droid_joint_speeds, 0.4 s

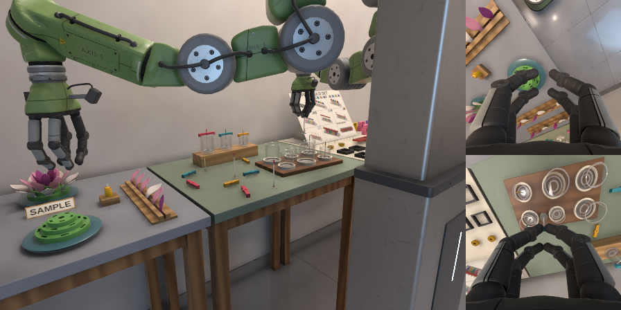R joints 21 -4 70 50 113 156 16, 497 -358 1002, 0 0 -100, 25 97 0, 0, tips 18 -6 147, 18 10 147, -18 7 146, -18 -7 146. L joints 53 -24 92 45 120 148 30, 319 514 1007, 0 0 -100, -80 60 0, 16, tips 18 16 146, 18 -16 146, -18 -16 146, -18 16 146. Torso joints 772. Base. Camera -314 540 1149, 80 -54 -26, -56 -82 -4

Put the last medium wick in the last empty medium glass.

[-0.50, -0.63, 0.32, 0.34, -0.14, 0.15, 0.00, 1.00, 0.000, 0.000, 0.000, 0.000, 0.000, 0.000, 0.000, 0.000, 0.000, 0.000, 0.000, 0.000, 0.00, 0.00, 0.00, 0.00, 0.00, 0.00, 0.00, 0.87, 0.000, 0.000, 0.000, 0.000, 0.000, 0.000, 0.000, 0.000, 0.000, 0.000, 0.000, 0.000, 0.000, 0.000, 0.000, 0.000]
